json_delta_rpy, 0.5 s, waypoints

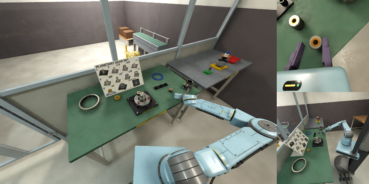R 597 -189 48, 81 -10 -58, -12 -99 0, 45. Base. Head 2 46. Camera 20 187 672, 70 2 -72, 3 -100 0

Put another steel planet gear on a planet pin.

{"arm": {"position": {"x": 8.7, "y": 2.4, "z": -19.9}, "rotation": {"roll": 0.0, "pitch": 0.1, "yaw": 0.0}, "grip": 0.56}, "base": {"forward": -0.2, "left": 0.6, "turn_left": 0.0}}
